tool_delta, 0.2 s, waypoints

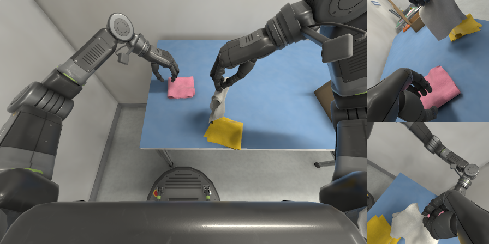R 115 263 247, -4 100 0, -99 -4 12, 0, tips 16 49 120, 23 60 126, 4 54 123, -12 51 122, -27 53 109. L -70 391 405, 10 100 1, -100 10 0, 30, tips 15 -25 124, 21 -69 125, 4 -70 125, -13 -71 122, -27 -73 110. Base. Head 0 54. Camera 1249, 0 89 45, 100 0 0

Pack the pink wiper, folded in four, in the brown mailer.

R485483494500500496501t504529482i497474488m501492496r500500500l500501500 L500498508500500500499t500501500i500501500m500501500r500501500l500501500 B500500500 E500499
